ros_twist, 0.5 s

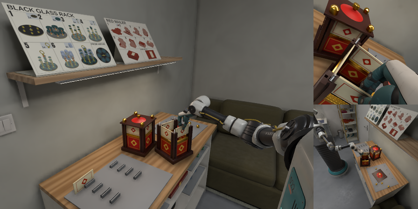R 473 -672 227, 6 -2 -100, 90 -43 6, 0, tips 15 40 124, 23 54 126, 7 55 125, -10 42 56, -22 42 51. Base. Camera 168 286 724, 43 -84 -33, -89 -45 0

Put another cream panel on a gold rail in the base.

twist: {linear: {x: -0.001, y: 0.000, z: -0.044}, angular: {x: 0.00, y: 0.00, z: 0.00}}
gripper: {position: 0.000}
thumb: {thumb_x: 0.000, thumb_y: 0.000, thumb_z: 0.000}
index: {index_x: 0.000, index_y: 0.000, index_z: 0.000}
middle: {middle_x: 0.000, middle_y: 0.000, middle_z: 0.000}
ring: {ring_x: 0.000, ring_y: 0.000, ring_z: 0.000}
little: {little_x: 0.000, little_y: 0.000, little_z: 0.000}
cmd_vel: {linear: {x: 0.000, y: 0.000}, angular: {z: 0.000}}
